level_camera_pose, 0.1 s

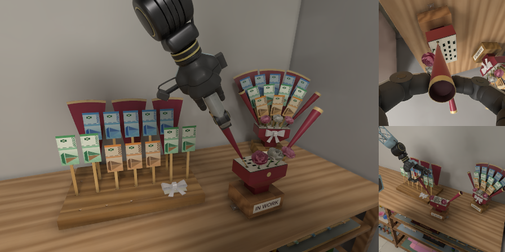R 85 152 505, 48 82 32, -19 -26 95, 20, tips 0 -24 157, 30 95 176, 0 19 159, -30 94 176. Base. Camera 490, 1 33 94, 100 -3 0
R521538376548582532481474595020t500500500i500500500m500500500r500500500 B500500500

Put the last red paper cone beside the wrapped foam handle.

R522539377548582532481474595005t500505498m500491497
